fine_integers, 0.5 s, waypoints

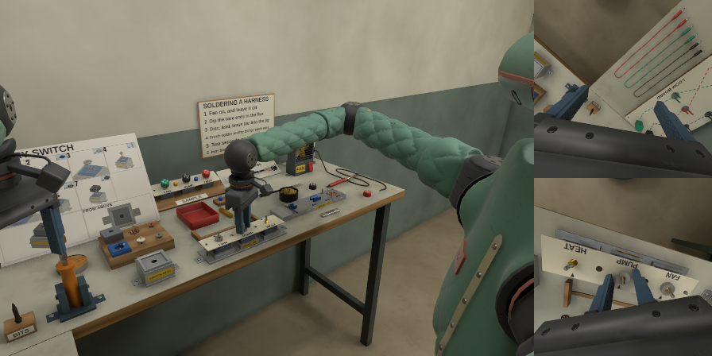R 658 -221 55, 0 0 -100, 9 100 0, 31. L 754 313 262, 0 0 -100, 0 100 0, 110. Base. Camera 324 563 535, 30 -88 -37, -95 -31 -1
65812,-22146,5464,-1411,-31367,-40,3136,75374,31267,26175,8,-31399,-21,11000,0,0,0

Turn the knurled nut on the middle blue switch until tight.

65812,-22148,5536,15145,-27475,-33,3136,75376,31279,26175,7,-31397,-21,11000,0,-3,1
